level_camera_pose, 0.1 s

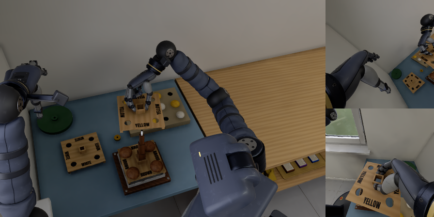R -25 866 728, 8 81 -58, -99 1 -14, 27, tips 15 24 124, 24 66 126, 7 67 125, -10 43 56, -22 42 51. L -272 605 541, -4 94 33, 10 34 -94, 96, tips 15 12 123, 21 -106 124, 4 -106 125, -13 -107 122, -28 -104 102. Base. Camera 1199, 5 77 64, 100 -7 0
R494717432508581442401501486027t500500500i500500500m500500500r500500500l500500500 L432651385496594533510534406096t500500500i500500500m500500500r500500500l500500500 B500500500

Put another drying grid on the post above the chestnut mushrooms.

R495717422517581443404501473012t504528491i498486496m499489496l501499501
